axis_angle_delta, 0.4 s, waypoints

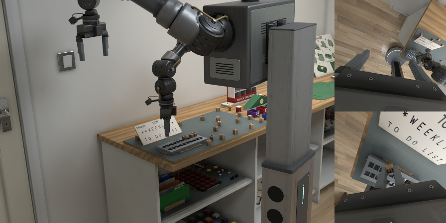R 473 -22 84, 1 0 -100, 54 -84 0, 19. L 563 289 472, 0 0 -100, 0 -100 0, 110. Base. Camera -715 1408 750, 61 -74 -30, -78 -63 -4

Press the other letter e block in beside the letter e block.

right position: -4.0 -3.8 -0.3; rotation: -0.01 0.01 1.00 41.4; gripper: 1.0
left position: 0.0 0.0 0.0
base: 0.0 0.0 0.0
